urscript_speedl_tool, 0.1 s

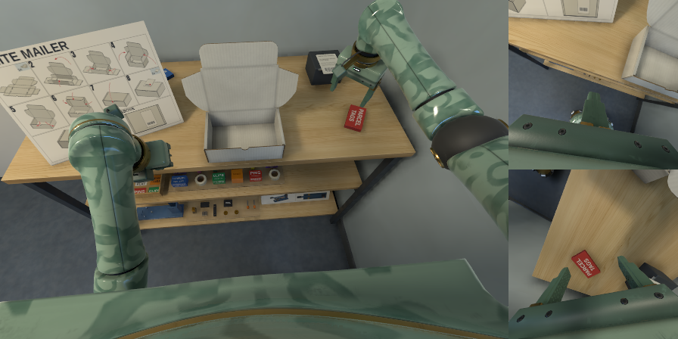R 271 440 515, 8 99 14, -76 -3 65, 87. L -227 448 279, -5 91 41, 98 -3 19, 0. Base. Camera 1407, 0 86 51, 100 0 0

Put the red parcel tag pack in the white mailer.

speedl(in_tool([-0.140, -0.103, 0.171, -0.05, -0.30, -0.63]), a=5) # right
rq_move(53) # right
speedl(in_tool([0.000, 0.000, 0.000, 0.00, 0.00, 0.00]), a=5) # left
rq_move(255) # left
set_base([0.000, 0.000, 0.00])
